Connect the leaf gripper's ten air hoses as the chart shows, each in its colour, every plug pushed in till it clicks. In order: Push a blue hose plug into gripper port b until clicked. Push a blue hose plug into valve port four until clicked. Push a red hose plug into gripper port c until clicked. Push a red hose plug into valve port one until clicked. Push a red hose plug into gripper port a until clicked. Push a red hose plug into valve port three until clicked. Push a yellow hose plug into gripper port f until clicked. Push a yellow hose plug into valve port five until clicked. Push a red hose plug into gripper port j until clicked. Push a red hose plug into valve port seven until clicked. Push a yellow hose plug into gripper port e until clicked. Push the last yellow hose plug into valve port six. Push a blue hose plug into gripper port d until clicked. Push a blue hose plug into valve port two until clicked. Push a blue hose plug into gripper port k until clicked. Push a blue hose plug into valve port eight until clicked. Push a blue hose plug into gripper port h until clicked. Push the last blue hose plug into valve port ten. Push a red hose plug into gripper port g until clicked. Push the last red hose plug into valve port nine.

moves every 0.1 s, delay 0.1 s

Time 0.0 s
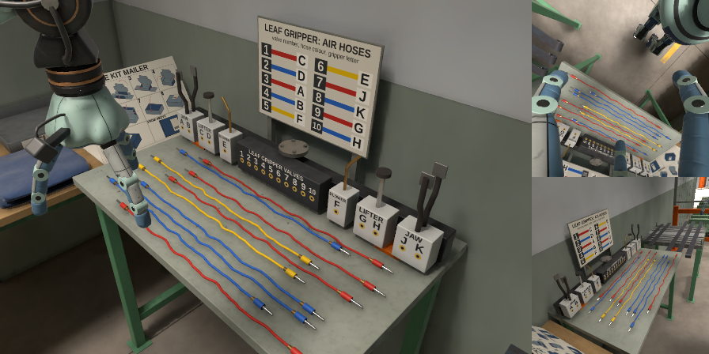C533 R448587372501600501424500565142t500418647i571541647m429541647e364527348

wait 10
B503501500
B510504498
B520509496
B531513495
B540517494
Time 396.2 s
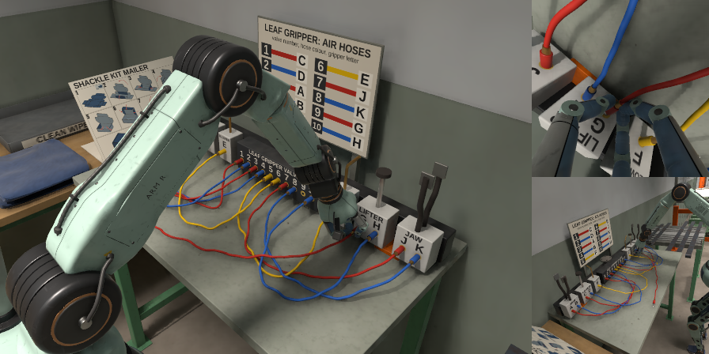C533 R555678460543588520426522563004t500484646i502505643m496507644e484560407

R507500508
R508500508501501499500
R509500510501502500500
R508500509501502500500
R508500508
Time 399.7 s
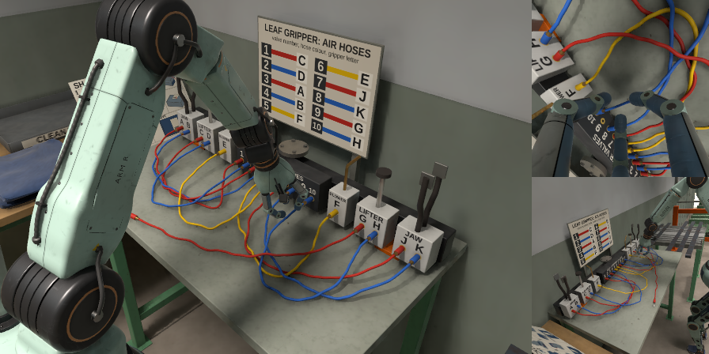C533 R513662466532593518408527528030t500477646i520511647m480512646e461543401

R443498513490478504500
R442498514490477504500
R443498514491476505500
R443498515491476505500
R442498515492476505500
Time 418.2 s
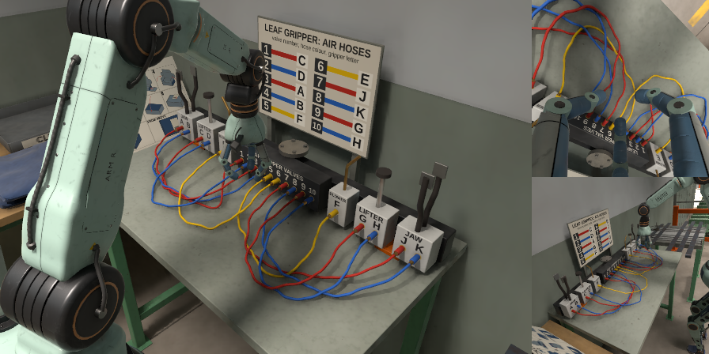C533 R492639468502600501424501565044t500470647i527515646m474515647e456539397

done
